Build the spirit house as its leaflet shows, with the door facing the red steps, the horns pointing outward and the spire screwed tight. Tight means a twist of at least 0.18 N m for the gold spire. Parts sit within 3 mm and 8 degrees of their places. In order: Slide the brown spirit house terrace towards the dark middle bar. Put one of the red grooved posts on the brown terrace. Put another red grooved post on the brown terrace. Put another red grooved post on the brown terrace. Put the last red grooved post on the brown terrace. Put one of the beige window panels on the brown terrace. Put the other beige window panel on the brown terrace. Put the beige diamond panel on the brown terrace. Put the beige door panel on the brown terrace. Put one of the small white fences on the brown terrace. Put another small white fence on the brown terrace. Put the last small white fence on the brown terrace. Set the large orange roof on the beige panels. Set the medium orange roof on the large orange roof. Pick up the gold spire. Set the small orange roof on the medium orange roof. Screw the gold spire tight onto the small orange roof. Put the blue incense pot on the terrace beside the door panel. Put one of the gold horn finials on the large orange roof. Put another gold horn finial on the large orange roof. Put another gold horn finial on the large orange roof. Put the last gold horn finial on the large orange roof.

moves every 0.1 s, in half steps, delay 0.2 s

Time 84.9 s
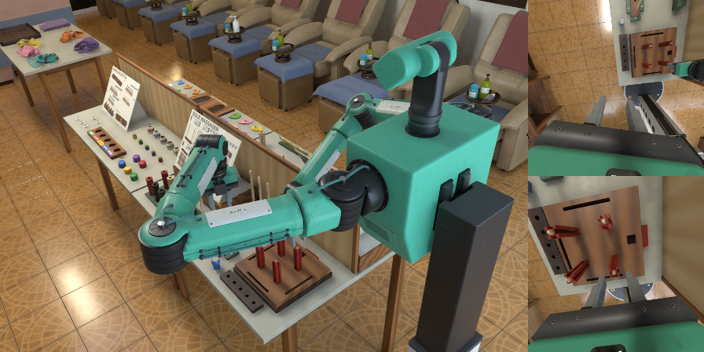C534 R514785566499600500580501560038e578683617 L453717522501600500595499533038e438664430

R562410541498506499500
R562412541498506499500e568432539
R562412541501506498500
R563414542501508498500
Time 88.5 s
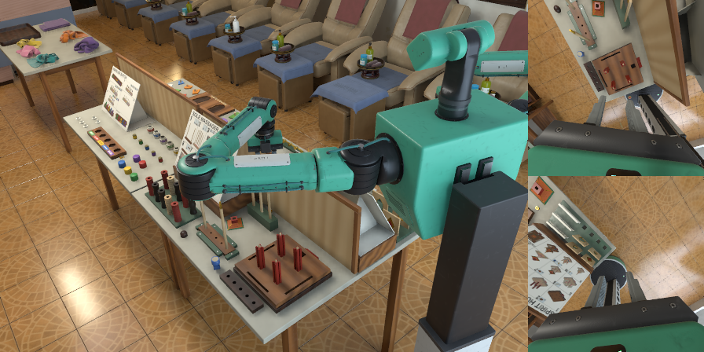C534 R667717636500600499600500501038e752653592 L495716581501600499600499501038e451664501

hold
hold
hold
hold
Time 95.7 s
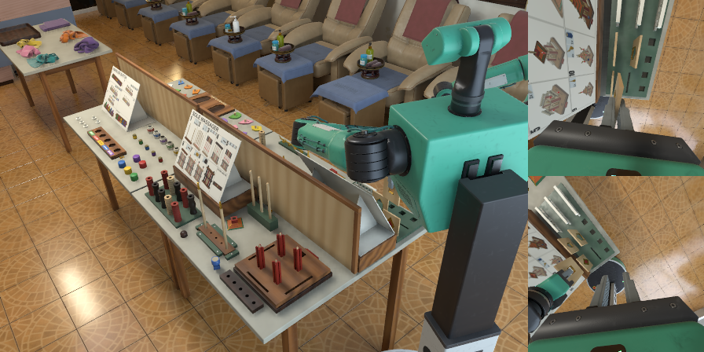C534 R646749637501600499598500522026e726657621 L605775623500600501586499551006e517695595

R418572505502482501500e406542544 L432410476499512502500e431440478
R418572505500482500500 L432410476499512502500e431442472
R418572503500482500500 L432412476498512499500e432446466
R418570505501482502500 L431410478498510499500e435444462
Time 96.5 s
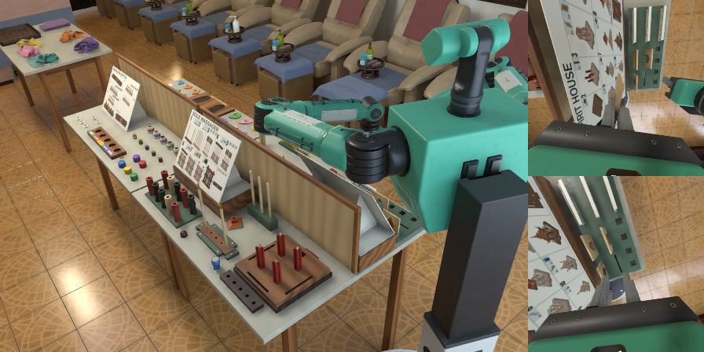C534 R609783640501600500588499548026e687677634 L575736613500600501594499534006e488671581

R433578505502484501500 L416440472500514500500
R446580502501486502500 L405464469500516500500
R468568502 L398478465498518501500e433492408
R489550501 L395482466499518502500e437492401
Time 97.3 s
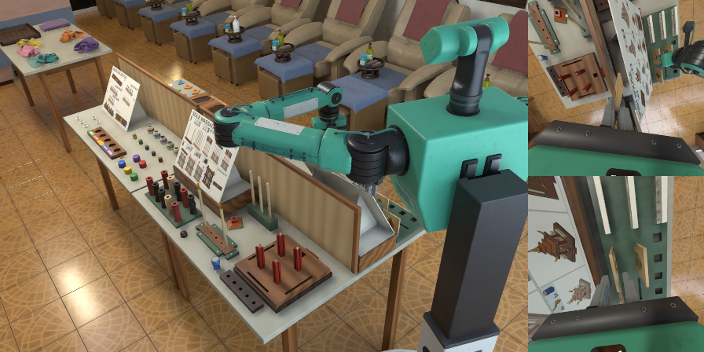C534 R592807641500600500581499559026e667696630 L534720601500600501599500511006e461663542

L399484467499516502500e476500403
L405486467499516502500
L426486474499514502500
L451490483499508502500
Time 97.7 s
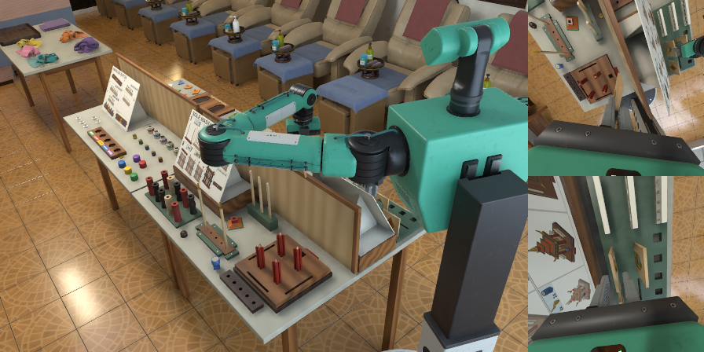C534 R592806641500600501581499559026e667696630 L515717595501600500600499500006e456664519

L477494492499504502500
hold
hold
hold
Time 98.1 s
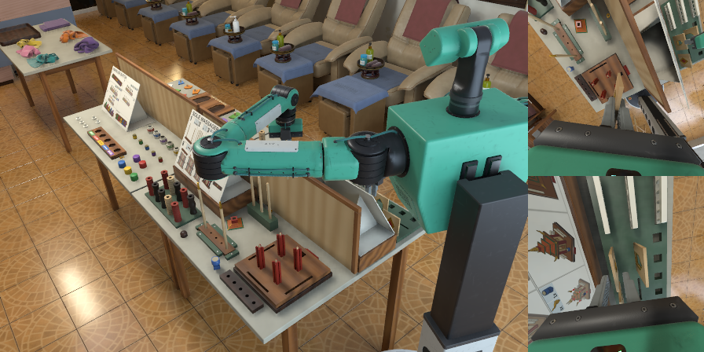C534 R592806641500600501581499559026e667696630 L505716592500600500600500494006e455665513

hold
hold
R500512494500498500500
R498528491498498499500
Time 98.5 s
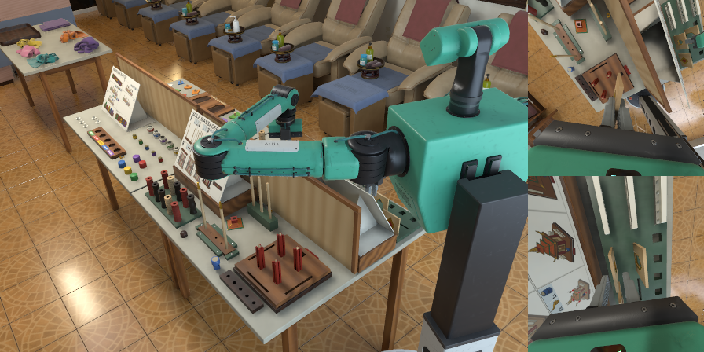C534 R592806641500600500581499559026e667696630 L505716592500600500600500494006e455665513

R500540492
R501544496
R502542499
R502534499
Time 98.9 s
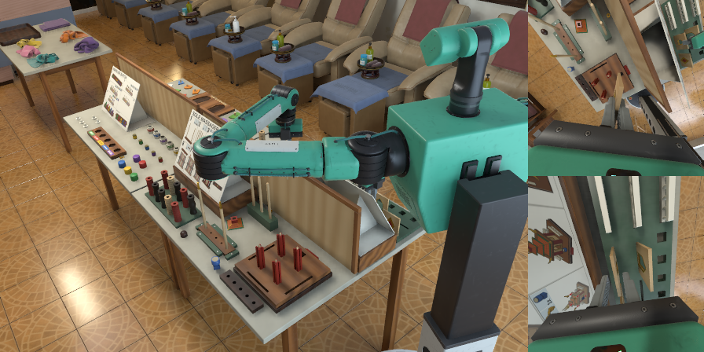C534 R592814640501600499580500560026e664701628 L505716592500600500600500494006e455665513

R502518499
hold
R502498499
R502498499500500500474
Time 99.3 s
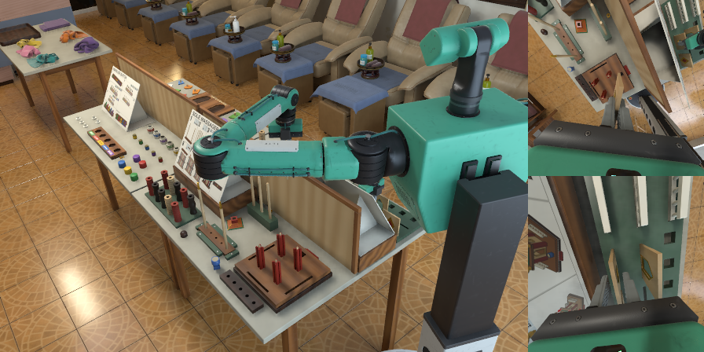C534 R592819640501600499580500560026e663705627 L505716592500600500600500494006e455665513

hold
hold
hold
hold
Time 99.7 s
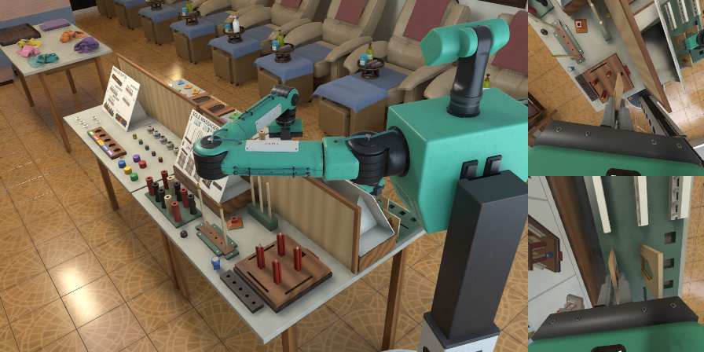C534 R592819640501600499580500560006e663705626 L505716592500600500600500494006e455665513

hold
R502472499
R502444499
R505416497
R511400497
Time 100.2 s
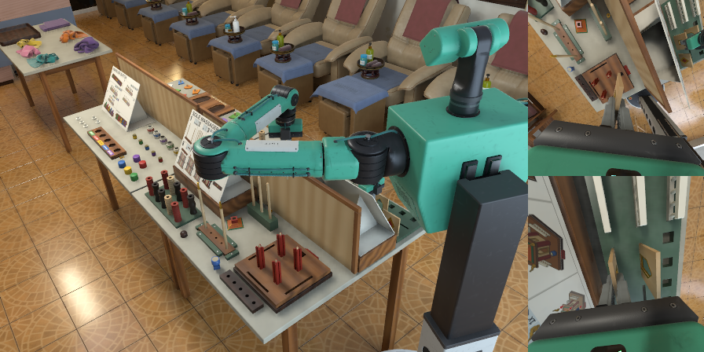C534 R592814640501600500580500560006e665701628 L505716592500600500600500494006e455665513

R523390498500504500500e541422523
R535392495500508500500e549422519
R549398494500510500500e560428514
R564406494498512499500e570432508
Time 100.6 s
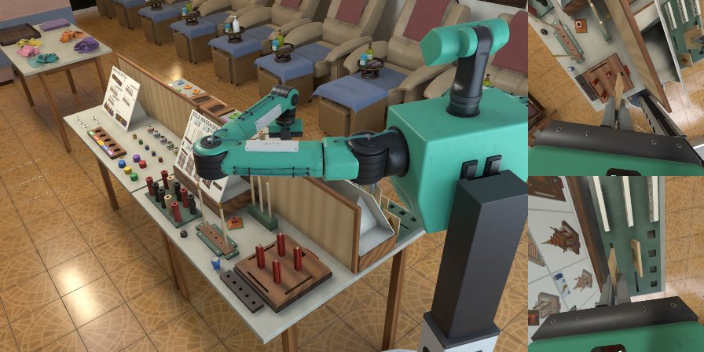C534 R597789640500600500582500557006e674685633 L505716592500600500600500494006e455665513

R576414493498516501500
R583420493500520500500
R589426492500520500500
R589428492498520499500
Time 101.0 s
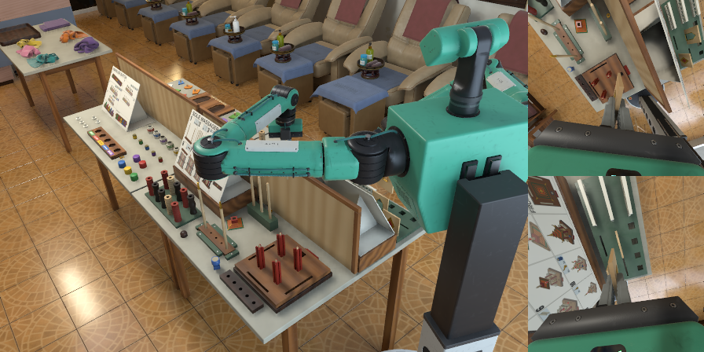C534 R610773639500600500588500548006e691671634 L505716592500600500600500494006e455665513

R591428493498520499500
R591428491500520500500
R591430491500522500500
R591430491500520500500e591458453
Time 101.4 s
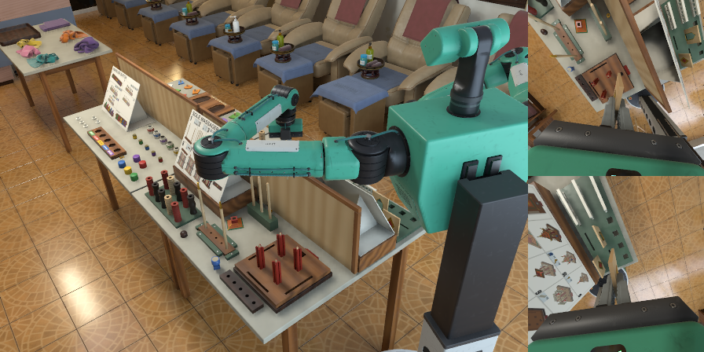C534 R629758638499600500594500535006e712661628 L505716592500600500600500494006e455665513

R591428493498520499500
R591428493498520499500
R591430493499520498500
R591430493501520498500
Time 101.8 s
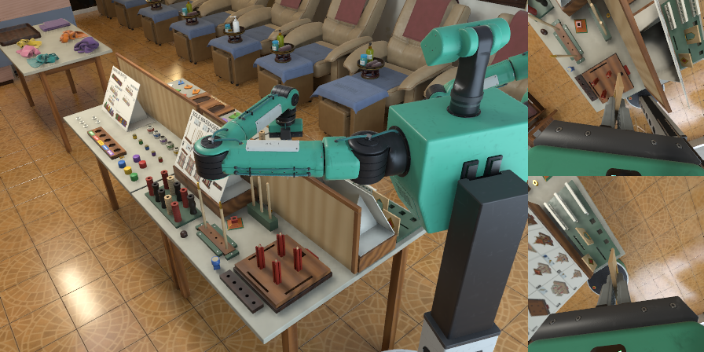C534 R647743636499600500598501520006e733654616 L505716592500600500600500494006e455665513

R591428493500520500500e577482425
R591428493500520500500
R589430492500520500500
R585434491499520498500
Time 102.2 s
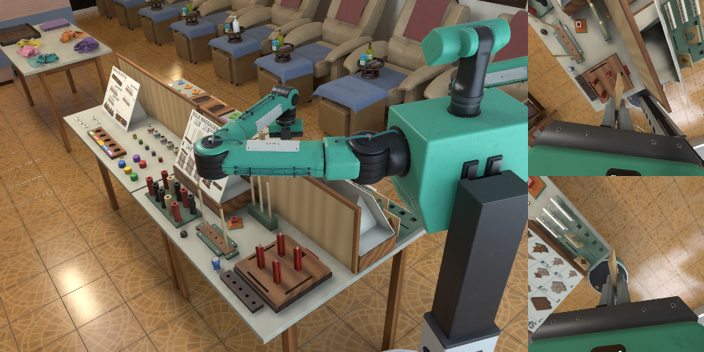C534 R666728635499600501600501506006e751651600 L505716592500600500600500494006e455665513

R568446493499516498500
R546462498500510500500
R523482498
hold
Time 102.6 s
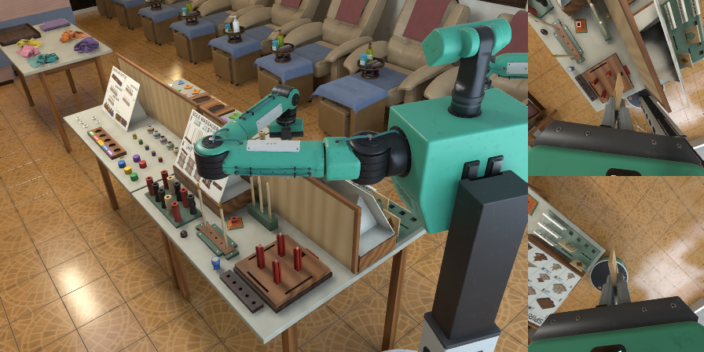C534 R680717634499600501600501495006e761653586 L506716592500600500600500494006e455665513

R501498498
hold
hold
B498507509
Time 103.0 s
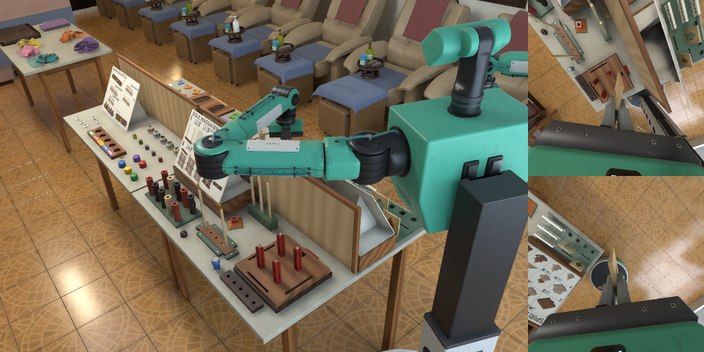C534 R681716634499600500600501494006e761654586 L505716592500600500600500494006e455665513

B496520524
B492533540
B489544553
R480492489501500496500 B486552563
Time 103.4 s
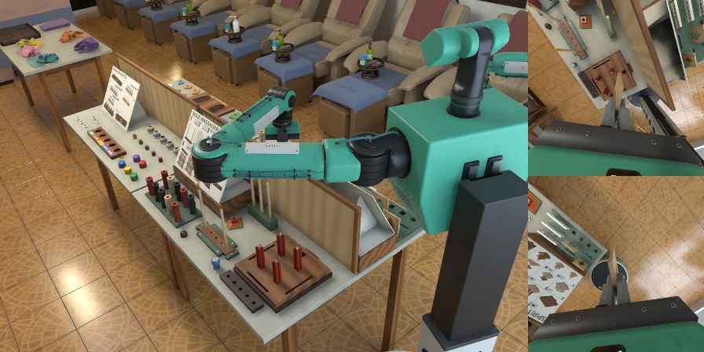C534 R668717636498600500600502500006e749654591 L496715582499600500600501500006e448665499

L491500490501500498500 B486556568
R504498495 B485556568
B486552564
B489544555
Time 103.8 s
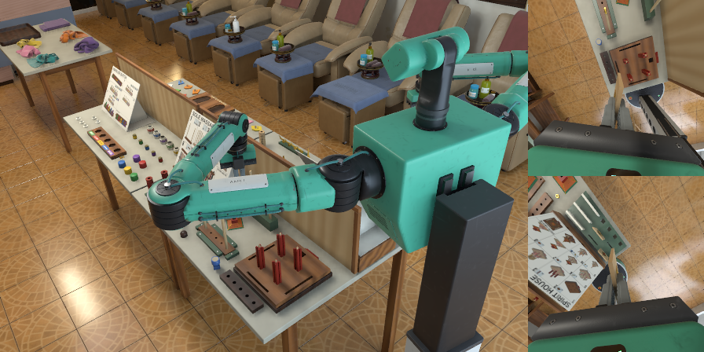C534 R612716627500600501598500522006e709653603 L455716538501600500598499522006e431665454

B492533541
B495520525
hold
hold
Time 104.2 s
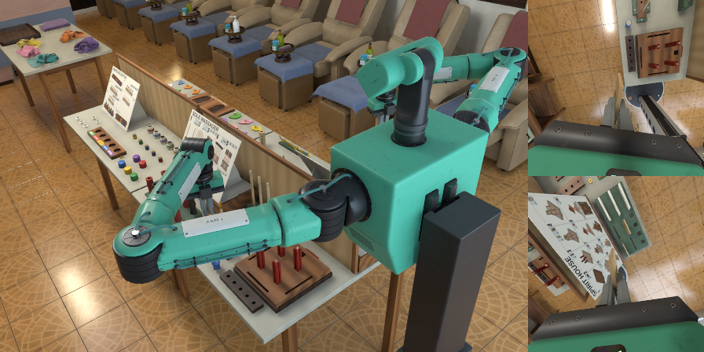C534 R589716620500600501595500532006e683654606 L442716515500600501595499532006e425665424

hold
hold
R494494491500500500500
hold
